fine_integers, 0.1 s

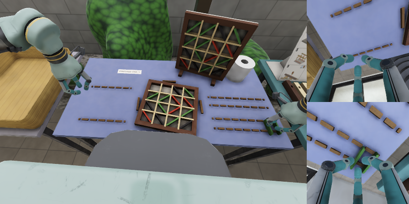R 367 -525 44, 0 0 -100, 3 -100 0, 21, tips 0 -18 147, 17 9 147, -16 9 147. L 414 326 176, 0 0 -100, 21 -98 0, 21, tips 0 18 147, 17 -9 147, -16 -9 147. Base. Camera 94 4 599, 54 4 -84, 7 -100 0
36695,-52484,4399,31385,519,-73,2110,0,-1814,14661,1656,919,14700,-1600,944,14661,41379,32621,17624,31222,3299,-53,2094,0,1813,14703,1667,-923,14716,-1581,-907,14651,0,0,0

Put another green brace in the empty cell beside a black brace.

36688,-52442,2743,31391,406,-86,2120,0,-1810,14664,1636,968,14667,-1654,992,14681,41377,32602,17626,31217,3297,-56,2053,0,1810,14706,1631,-913,14703,-1609,-913,14663,1,0,-1
